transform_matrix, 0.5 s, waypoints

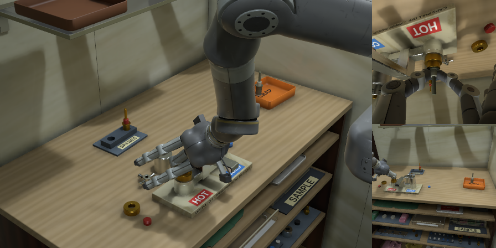R 577 61 109, 62 -17 -76, 34 94 7, 9, tips 0 -18 175, 30 121 160, 0 14 177, -30 120 160. Camera -88 923 860, 53 -68 -51, -79 -61 0
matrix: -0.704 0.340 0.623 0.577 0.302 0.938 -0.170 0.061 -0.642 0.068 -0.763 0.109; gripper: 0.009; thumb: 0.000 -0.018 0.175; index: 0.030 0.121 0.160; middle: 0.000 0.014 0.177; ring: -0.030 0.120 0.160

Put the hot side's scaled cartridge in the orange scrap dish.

matrix: -0.704 0.340 0.624 0.576 0.302 0.938 -0.170 0.061 -0.643 0.069 -0.763 0.116; gripper: 0.000; thumb: 0.000 0.016 0.156; index: 0.030 0.106 0.171; middle: 0.000 -0.034 0.144; ring: -0.030 0.105 0.171
